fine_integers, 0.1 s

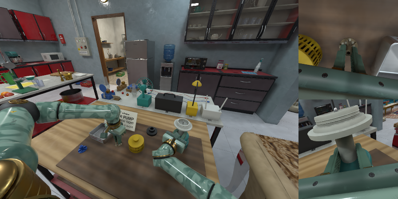R 624 135 95, 99 -10 -6, -10 -99 0, 33. L 402 435 34, 1 -1 -100, -9 100 -1, 13. Base. Head 35 28. Camera 171 52 529, 73 50 -47, 57 -82 0
62394,13538,9479,22333,-1177,21071,3315,40185,43483,3411,-1450,31303,-157,1294,0,0,0,6024,4888

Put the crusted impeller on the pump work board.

62399,13514,9069,22380,-1219,20967,2314,40255,43488,2940,-1465,31298,-119,0,3,-5,1,6007,4905
